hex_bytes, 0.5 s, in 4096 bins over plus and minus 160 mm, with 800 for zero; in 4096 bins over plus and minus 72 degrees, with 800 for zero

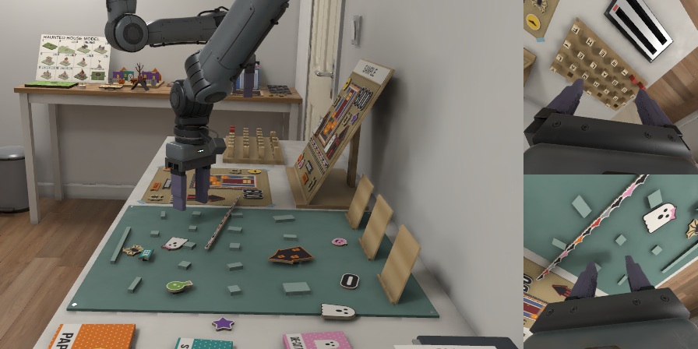R -129 359 1001, -1 100 0, -62 0 -78, 52. L -60 222 1647, 0 100 0, -53 0 85, 94. Base. Camera 1214, 1 29 96, 100 -4 0

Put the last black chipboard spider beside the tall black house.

8FFE268088007FB5A3739800800800800800800000800800800
